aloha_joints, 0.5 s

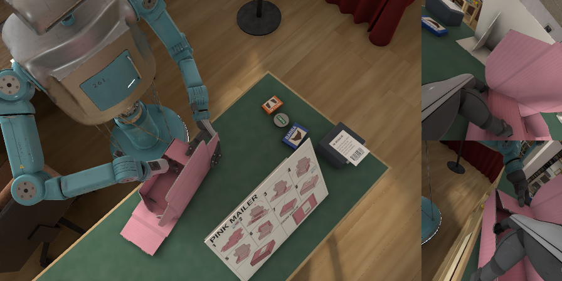R joints 64 37 -74 104 68 -66 -13, 443 -100 829, -5 -20 -98, 26 94 -20, 96, tips 15 -8 123, 21 106 124, 5 107 125. L joints 11 14 -22 110 25 -44 90, 514 49 870, 30 -92 -26, -84 -38 39, 84, tips 19 0 126, 22 -98 127, 4 -100 125. Torso joints 288. Base. Camera 876 -110 1949, -33 20 -92, 68 73 -9
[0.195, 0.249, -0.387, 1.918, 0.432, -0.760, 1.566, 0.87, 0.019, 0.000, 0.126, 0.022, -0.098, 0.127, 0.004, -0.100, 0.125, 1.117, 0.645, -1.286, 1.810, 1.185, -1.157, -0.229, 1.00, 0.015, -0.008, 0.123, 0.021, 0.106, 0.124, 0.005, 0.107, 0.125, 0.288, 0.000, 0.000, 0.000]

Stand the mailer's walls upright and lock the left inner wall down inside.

[0.187, 0.245, -0.393, 1.920, 0.424, -0.760, 1.564, 0.87, 0.015, 0.001, 0.126, 0.021, -0.095, 0.126, 0.004, -0.101, 0.126, 1.130, 0.760, -1.204, 1.971, 1.235, -1.172, -0.128, 0.82, 0.015, -0.007, 0.125, 0.021, 0.083, 0.126, 0.004, 0.087, 0.126, 0.288, 0.000, 0.000, 0.000]
